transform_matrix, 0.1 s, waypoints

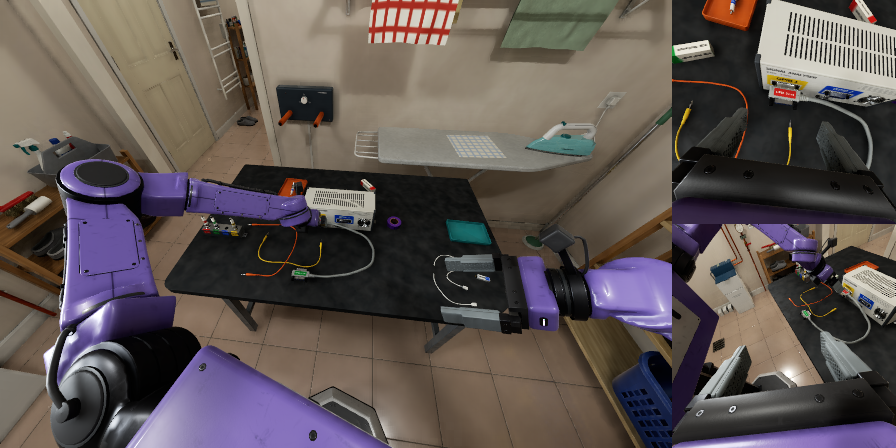R 364 -79 1148, -5 86 -50, 100 1 -8, 94. L 571 324 932, 55 13 -82, 27 -96 3, 94. Camera 123 31 1503, 62 27 -74, 40 -92 0
right matrix: 0.068 0.996 -0.049 0.364 0.503 0.008 0.864 -0.079 0.862 -0.084 -0.500 1.148; gripper: 0.094
left matrix: 0.787 0.272 0.554 0.571 0.238 -0.962 0.134 0.324 0.570 0.026 -0.822 0.932; gripper: 0.094

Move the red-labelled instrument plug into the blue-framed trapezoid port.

right matrix: 0.068 0.996 -0.049 0.364 0.502 0.009 0.865 -0.079 0.862 -0.084 -0.499 1.148
left matrix: 0.807 0.292 0.513 0.585 0.249 -0.956 0.152 0.326 0.535 0.005 -0.845 0.908
